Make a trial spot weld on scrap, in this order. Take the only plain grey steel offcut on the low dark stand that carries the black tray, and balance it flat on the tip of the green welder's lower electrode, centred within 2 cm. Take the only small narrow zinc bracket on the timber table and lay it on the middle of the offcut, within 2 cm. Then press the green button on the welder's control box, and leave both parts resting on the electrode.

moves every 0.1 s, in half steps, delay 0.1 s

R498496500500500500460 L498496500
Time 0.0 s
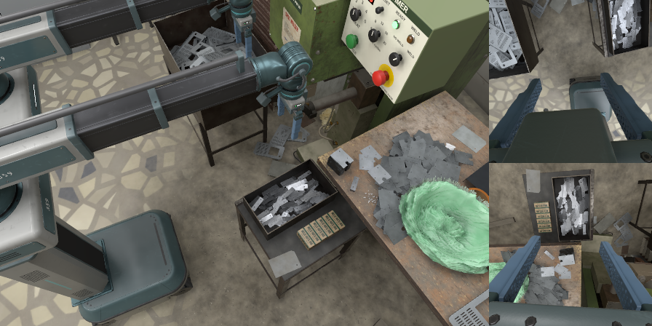C559 R521700401500600500462500593080e497637390 L488700479500600500538500408080e465637468

R496496497504502501460 L492496501
R495496493508504499460 L481496503500498500500
R492494485514506498500 L467496507500496500500
R491492480521508497500 L456496510500496498500
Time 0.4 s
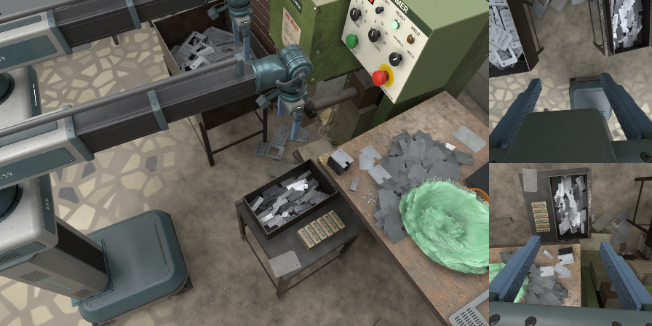C559 R520700399501600506465494593072e496637385 L485700480499600500540500408080e462637469

R489488478527512496464 L446496512500496498500
R489484478531514497500 L437496513500494500500
R490480474531516497500 L435496513500494500500
R492476474531516497500 L436496511500494500500
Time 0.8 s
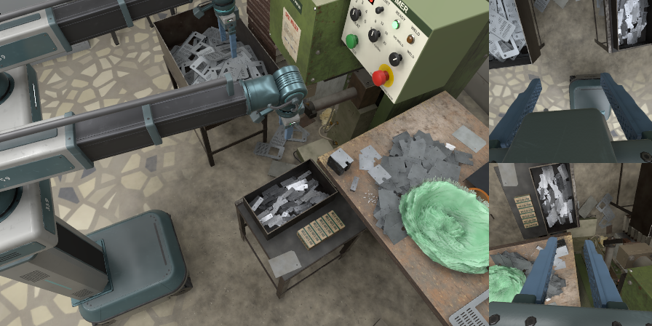C559 R519698394505596527474475593036e491637369 L472700482500600500543500410080e449637471

R492472474531516495500 L436496511500494500500
R492470474531516495500 L438496509500494500500
R492466473529518494500 L438496507500494500500
R494464471529518492500 L437496505502492502500
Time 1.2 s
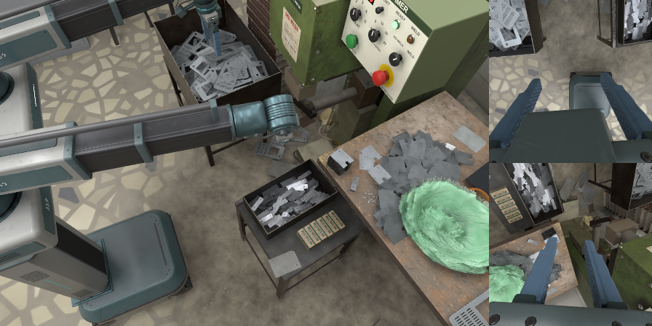C559 R517693389512588546483457588036e486637357 L460700484501600500547499412080e439637472

R494460471529518492500 L439496505502494502500
R497458469529520492500 L439496503500494500500
R497456467529520492500 L439496503500494500500
R495454465527520492500 L441496501500494500500
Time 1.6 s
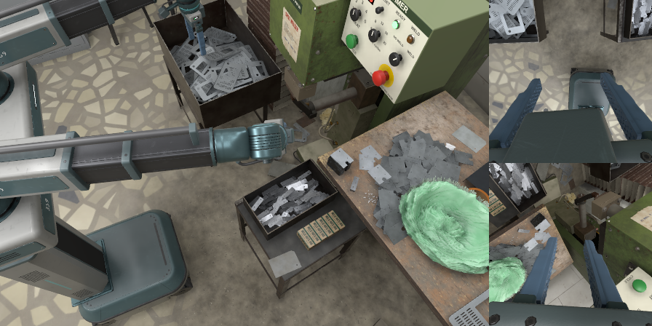C559 R517684382526573563494436577036e475637339 L445700485500600500552500414080e424637472

R495452463527520492500 L441496501500494500500
R496450461527520492500 L441496499500494500500
R494450457527520492500 L442496497500494500500
R495448455527522492500 L442498495500494500500
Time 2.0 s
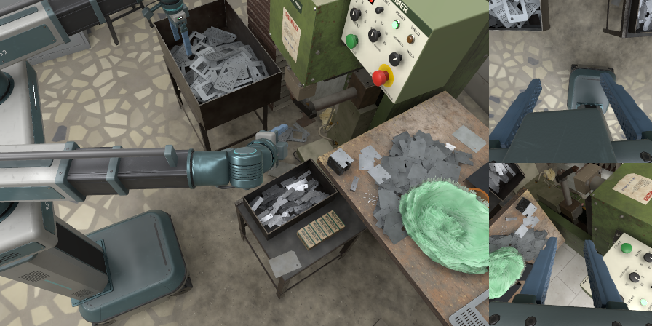C559 R517675374538560570500424565036e468637331 L435700485500600500555500417080e415637471

R493446452527522492500 L442498495500494500500
R491446450526522492500 L442498495500494500500
R492446448526522492500 L444498494500494500500
R490444446526524492500 L445498492500494500500
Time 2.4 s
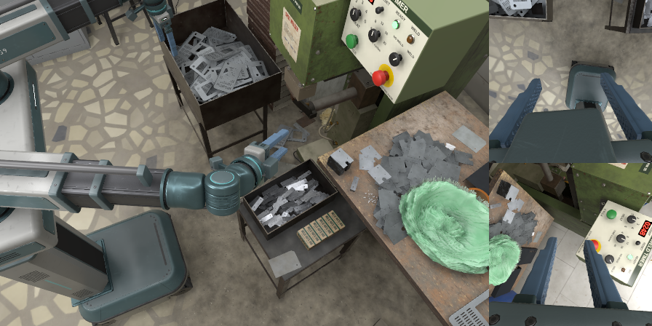C559 R515664363554542573504412548036e458637320 L422700484500600500559500419080e403637470

R488444444526524492500 L445498492
R485444441526522492500 L445498492500496500500
R485446437526522492500 L445498490500494500500
R483446435526524492500 L447498488500494500500
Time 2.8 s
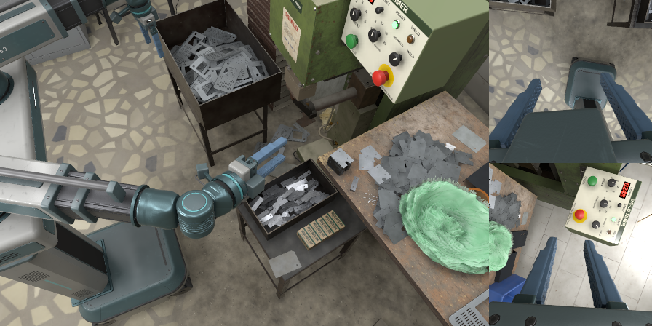C559 R513652349570522568505404526036e444637310 L409700482501600500563499422080e389637466

R479448436526524492500 L447498488502494502500
R477450436524524491500 L449498488502494502500
R479456440522522491500 L455498487500494500500
R481462451517518492500 L463498490
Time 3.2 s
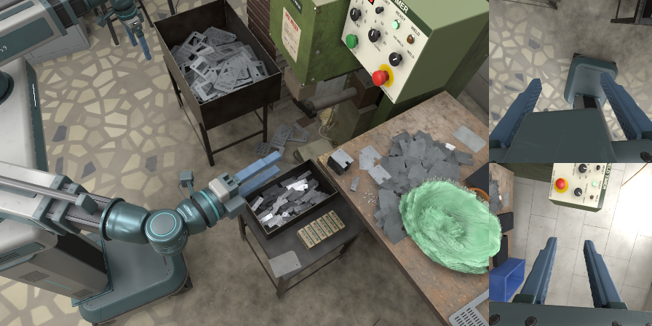C559 R509642335582507557503400508036e433637305 L399700480500600500566500425080e380637463

R485472463513512494500 L471498492500498500500
R490480474509508497500 L481498495500498500500
R494488485506504499500 L490498497500498500500
R497494495 L496498499
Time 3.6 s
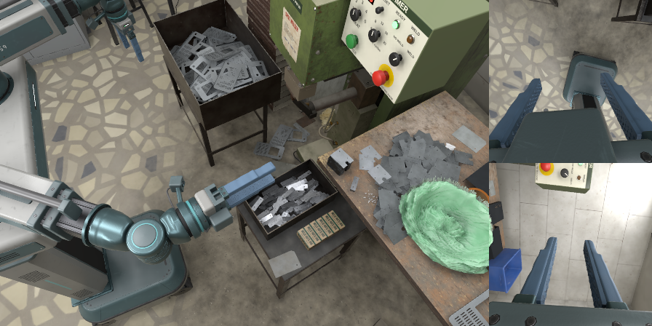C559 R506638329585500552500400500036e429637303 L395700478500600500567500426080e376637461

hold
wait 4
R496496501 L496498499
hold
R496496499
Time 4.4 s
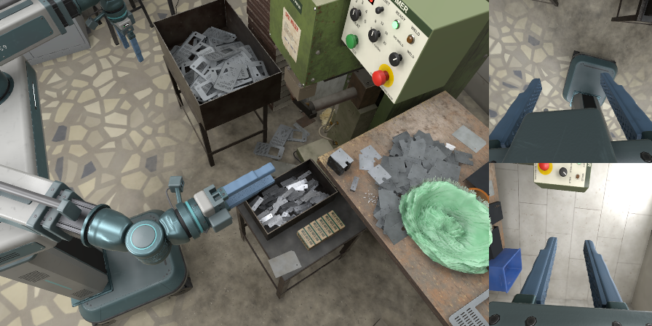C559 R506638329585500552500400500036e428637303 L394700478500600500567500426080e376637461

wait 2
R498498500
R498502500 L498502500
R498506500e500510502 L498508500e500510500
R498514500e500518502 L498516500e500518500
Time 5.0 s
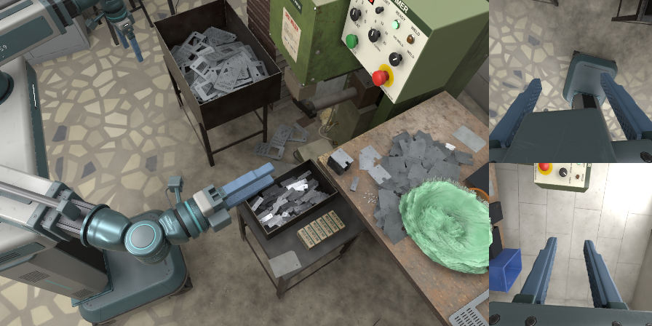C559 R506638329585500552500400500036e428638303 L394700478500600500567500426080e376638461

R498520500e500524502 L498522500e502524500
R498526500e498530502 L498528500e502530500
R498532500e498536502 L500534500e502536500
R498540500e498540502 L500540500e502540500
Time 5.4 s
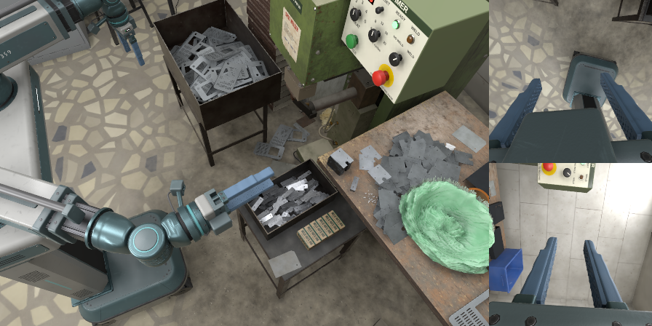C559 R506644329585500552500400500036e428645303 L394706478500600500567500426080e376645461

R498546500e498542502 L498546500e500542500
R498550500e498544502 L498552500e500544500
R498552500500500498500e498544502 L498554500e500544500
R498548500e498544502 L498554500e500544500
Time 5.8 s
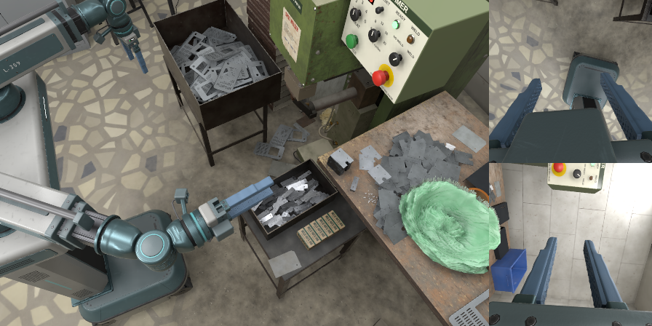C559 R506653329585501552501400500036e428652303 L394715478500600500567500426080e376652461

R498546500e498544502 L498554500e500544500
R498548500e498544502 L498556500e500544500
R498546500e498544502 L498554500e500544500
R498544500e498544502 L498554500e500544500
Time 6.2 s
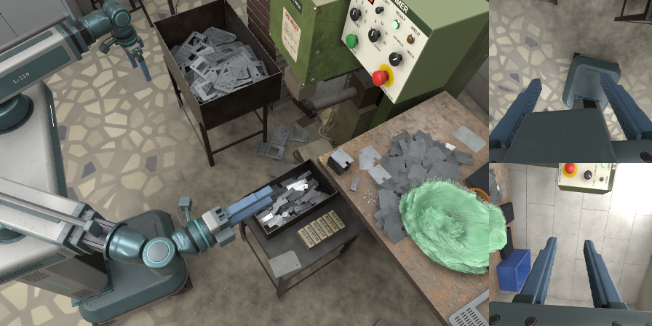C559 R506663329585502552501400501036e428662303 L394725478500600500567500426080e376662461

R498548500e498544502 L498556500e500544500
R498548500e498544502 L498556500e500544500
R498548500e498544502 L498556500e502544500
R498544500e498544502 L498554500e502544500
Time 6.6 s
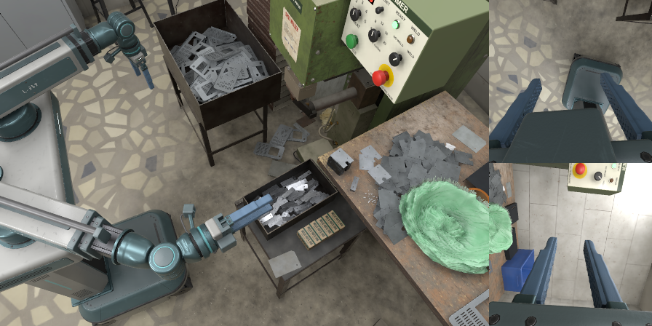C559 R506673329585502552501400501036e428672303 L394735478500600500567500426080e376672461

R498544500e498544502 L500554500e502544500
R498546500e498544502 L500554500e502544500
R498548500e498544502 L498556500e500544500
R498548500e498544502 L498556500e500544500
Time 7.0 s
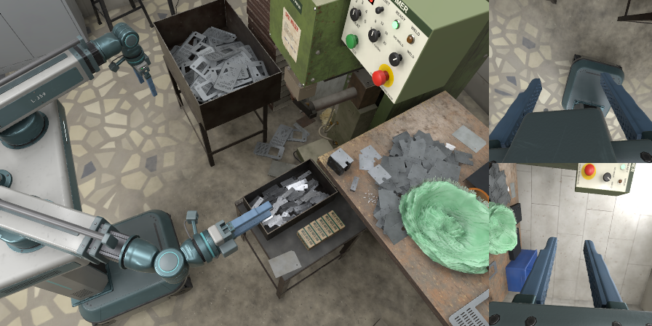C559 R506683329585501552501400501036e428682303 L394745478500600500567500426080e376682461

R498548500e498544502 L498556500e500544500
R498544500e498544502 L498554500e500544500
R498544500e498544502 L498554500e500544500
R498546500e498544502 L498554500e502544500
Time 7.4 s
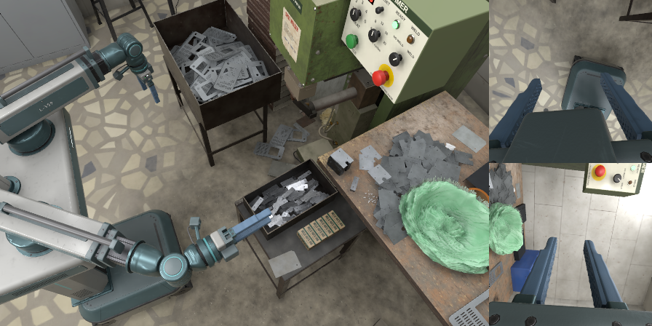C559 R506693329585501552501400501036e428692303 L394755478500600500567500426080e376692461

R498548500e498544502 L500554500e502544500
R498546500e498544502 L500554500e502544500
R498546500e498544500 L498554500e500544500
R498548500e498544500 L498556500e500544500
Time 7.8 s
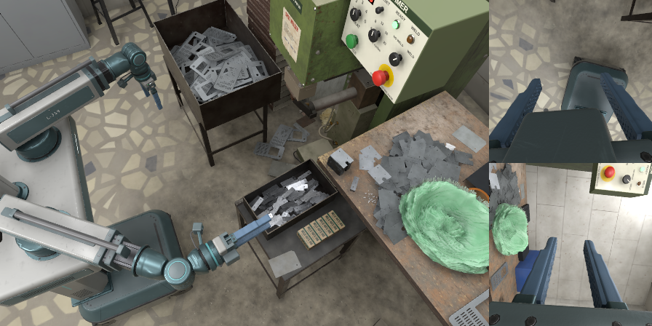C559 R506703329585501552501400501036e428702303 L394765478500600500567500426080e376702461

R498546500e498544502 L498554500e500544500
R498546500e498544502 L498554500e500544500
R498546500e500544502 L498554500e500544500
R498546500e500544500 L500554500e502544500
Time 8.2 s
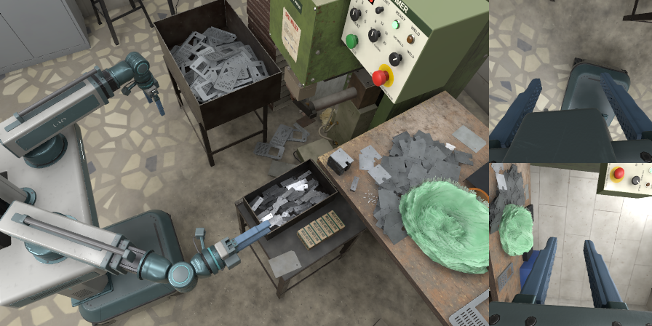C559 R506713329585501552501400501036e428712303 L394775478500600500567500426080e376712461

R498546500e500544500 L500554500e502544500
R498546500e500544500 L498554500e500544500
R498546500e500544500 L498554500e500544500
R498546500e500544500 L498554500e500544500
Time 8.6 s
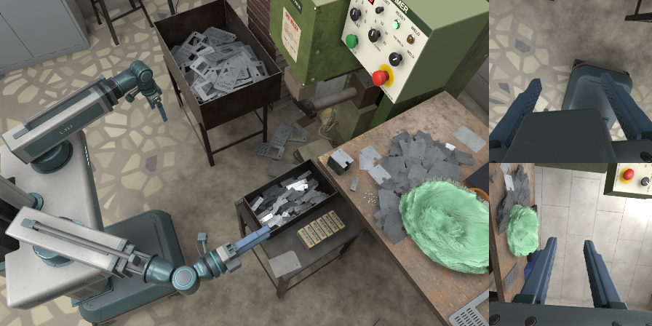C559 R506724329585501552501400501036e428725303 L394786478500600500567500426080e376725461

R498544500e500544500 L500552500e502544500
R498538500e500544500 L500548500e500544500
R500532500e500542500 L498540500e500542500
R500526500e500532500 L498530500e500532500
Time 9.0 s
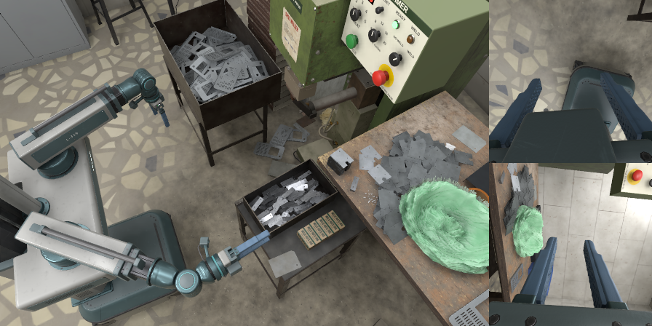C559 R506734329585500552500400500036e428734303 L394796478500600500567500426080e376734461

R498516500e500520502 L498518500e500520500
R498508500e498510502 L500508500e502510500
hold
R498500500 L498498500
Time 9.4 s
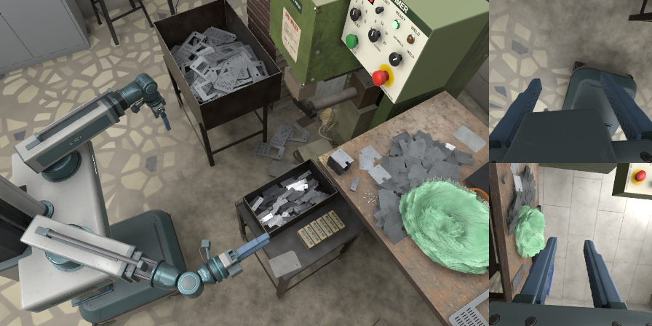C559 R506737329585500552500400500036e428737303 L394800478500600500567500426080e376737461

L498498500
R498498500
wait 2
R498500500 L498502500
R498506500 L498506500
R498512500e500514500 L498512500e500514500
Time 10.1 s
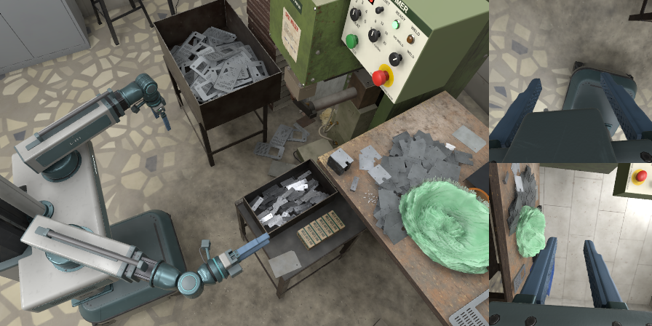C559 R506738329585500552500400500036e428737303 L394800478500600500567500426080e376737461

R500518500e500522500 L500520500e502522500
R500526500e500528500 L500526500e502528500
R498532500e500534502 L500532500e500534500
R498538500e498538502 L498538500e500538500
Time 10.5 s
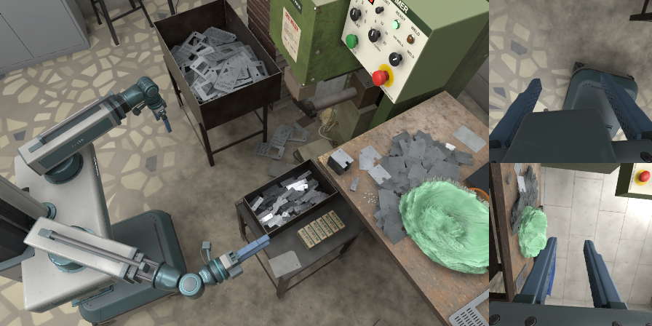C559 R506742329585500552500400500036e428742303 L394805478500600500567500426080e376742461

R498544500e500542500 L498544500e500542500
R498548500e500544500 L498550500e500544500
R498554500e500544500 L498554500e500544500
R500552500e500544500 L500554500e500544500
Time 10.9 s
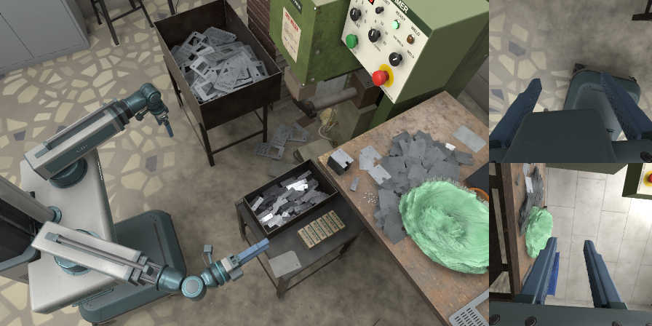C559 R506753329585501552501400500036e428754303 L394815478500600500567500426080e376754461

R500548500e500544500 L500554500e502544500
R498546500e500544502 L500554500e500544500
R498546500e498544502 L498554500e500544500
R498548500e500544500 L498556500e500544500
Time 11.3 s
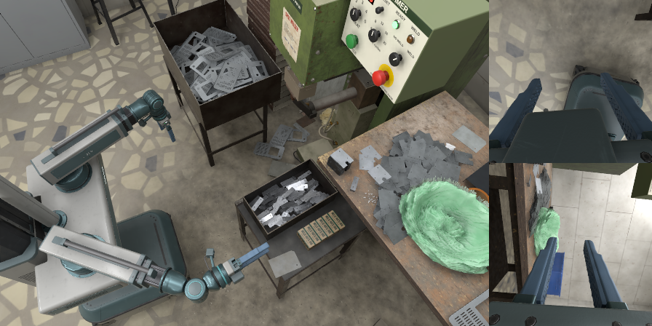C559 R506762329585501552501400501036e428761303 L394824478500600500567500426080e376761461

R498546500e500544500 L498554500e500544500
R498546500e500544500 L500554500e500544500
R500546500e500544500 L500554500e502544500
R500546500e500544500 L500556500e500544500
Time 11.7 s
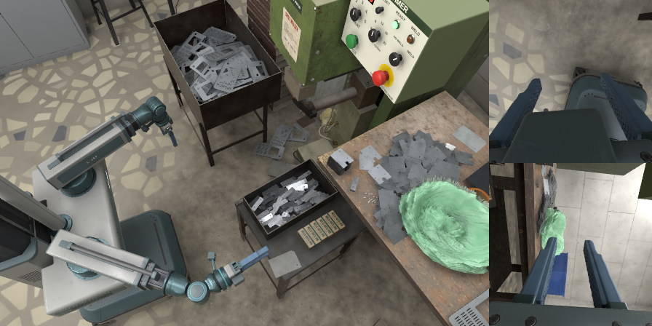C559 R506772329585501552501400501036e428771303 L394834478500600500567500426080e376771461

R498548500e500544502 L498556500e500544500
R498548500e498544502 L498556500e500544500
R498544500e500544500 L498554500e500544500
R498544500e500544500 L500554500e500544500
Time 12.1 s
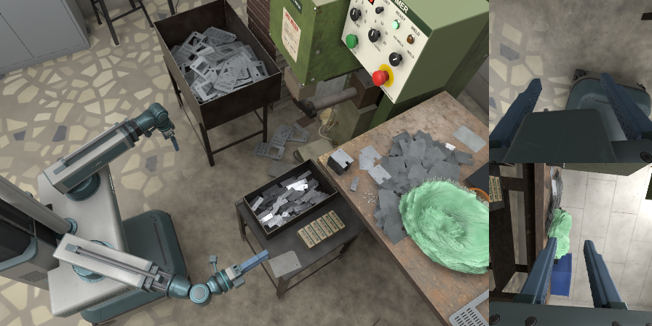C559 R506783329585502552502400501036e428781303 L394844478500600500567500426080e376781461

R498546500e500544500 L500554500e502544500
R500548500e500544500 L500556500e500544500
R500548500e500544500 L498556500e500544500
R498548500e500544502 L498556500e500544500
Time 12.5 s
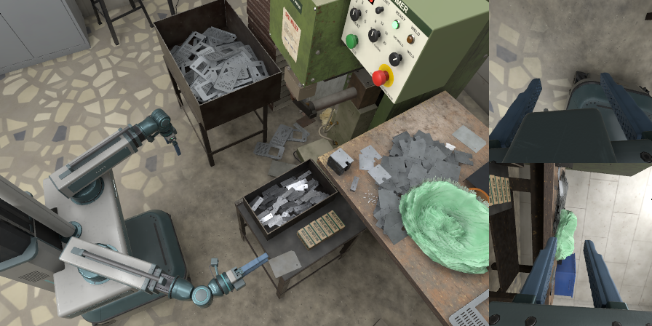C559 R506794329585502552501400501036e428794303 L394855478500600500567500426080e376794461

R498548500e498544502 L498556500e500544500
R500546500e500544500 L500556500e502544500
R500546500e500544500 L500556500e502544500
R498544500e498544502 L500554500e500544500
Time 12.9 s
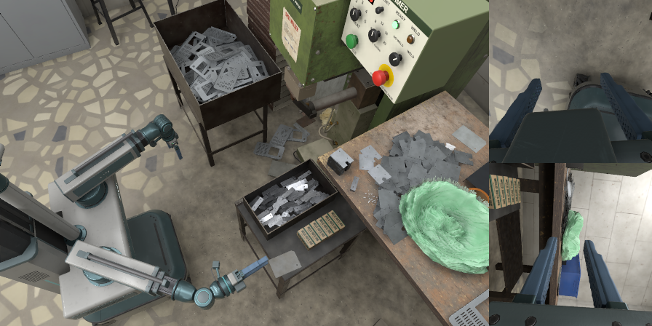C559 R506804329585502552501400501036e428804303 L394865478500600500567500426080e376804461

R498544500e498544502 L500554500e500544500
R498546500e500544500 L498554500e500544500
R500546500e500544500 L498554500e500544500
R500546500e500544500 L500554500e500544500
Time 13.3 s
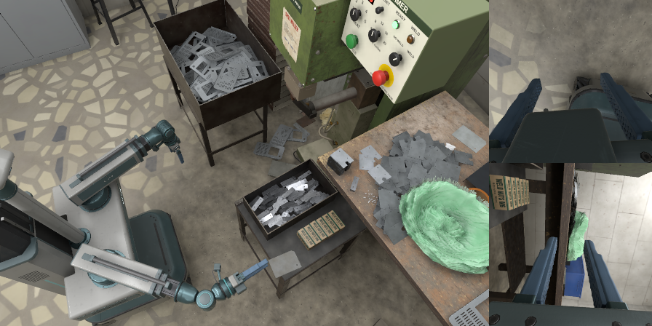C559 R506812329585501552501400501036e428811303 L394874478500600500567500426080e376811461

R498548500e500544502 L500554500e502544500
R498546500e498544502 L500554500e500544500
R498546500e500544500 L498556500e500544500
R500546500e500544500 L498554500e500544500
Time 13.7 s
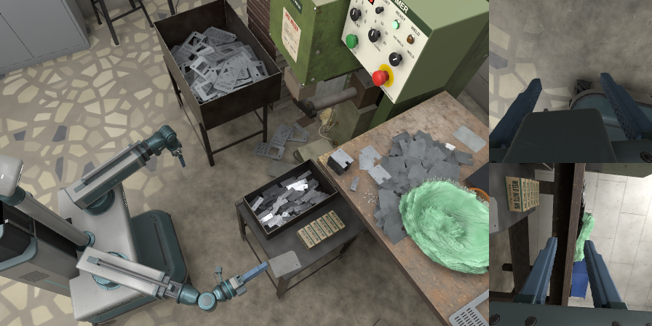C559 R506824329585501552501400501036e428824303 L394885478500600500567500426080e376824461

R500544500e500544500 L500552500e500544500
R500540500e500544500 L500548500e502544500
R498534500e498544502 L500542500e500544500
R498526500e498534502 L500532500e500534500
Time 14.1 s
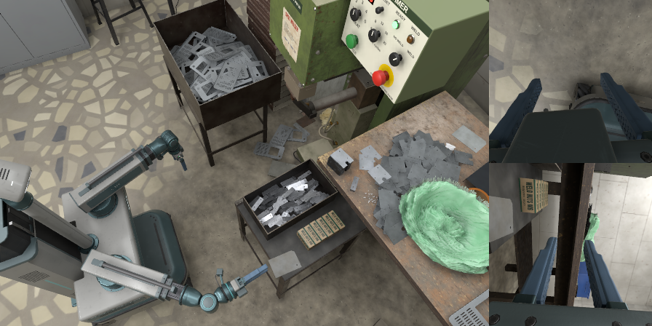C559 R506833329585500552500400500036e428834303 L394895478500600500567500426080e376834461

R498518500e500522500 L500520500e500522500
R500512500e500512500 L498510500e500512500
Re500506500 L498504500e500506500
hold
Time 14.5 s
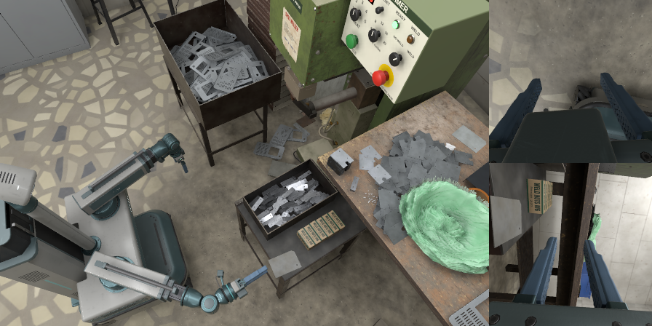C559 R506837329585500552500400500036e428837303 L394900478500600500567500426080e376837461

R498498500
L500498500
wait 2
R500502500 L500502500
R500512500e500514502 L500512500e500514500
R498526500e498528502 L500526500e500528500
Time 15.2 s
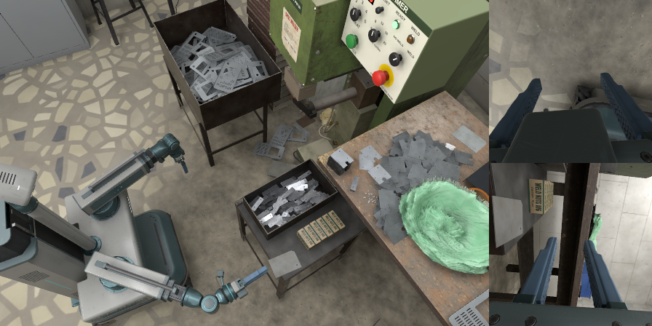C559 R506838329585500552500400500036e428837303 L394900478500600500567500426080e376837461

R498540500e498538502 L498540500e500538500
R500550500e500544500 L498552500e500544500
R500556500e500544500 L500558500e500544500
R498550500e500544502 L500554500e502544502
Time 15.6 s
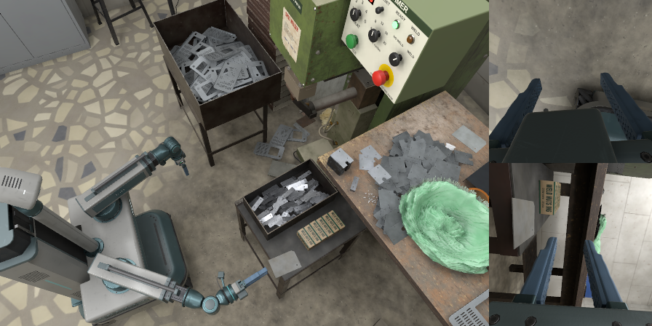C559 R506847329585501552501400500036e428848303 L394909478500600500567500426080e376848461

R498546500e498544502 L500554500e500544500
R500544500e500544500 L500554500e500544500
R500546500e500544500 L500554500e500544500
R500546500e500544502 L500554500e500544500
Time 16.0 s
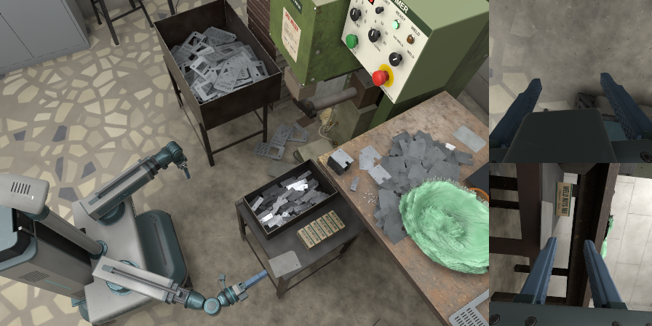C559 R506857329585501552501400500036e428858303 L394919478500600500567500426080e376858461

R498546500e498544502 L498554500e500544500
R498540500e498544502 L498548500e500544500
R500528500e500538500 L500536500e500538500
R500512500
